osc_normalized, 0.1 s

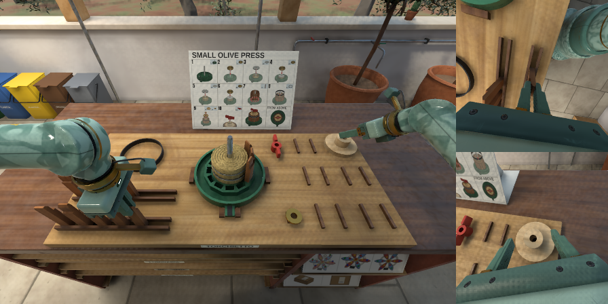R 624 -422 115, 60 25 -76, 38 -92 0, 75. L 340 230 136, 0 0 -100, -100 0 0, 8. Base. Head 0 48. Camera 138 0 552, 67 0 -74, 0 -100 0

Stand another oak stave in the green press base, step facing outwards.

[0.000, 0.000, 0.000, 0.000, 0.000, 0.000, -0.36, -0.001, 0.000, 0.011, 0.000, 0.000, 0.000, 1.00, 0.000, 0.000, 0.000, 0.000, 0.000]
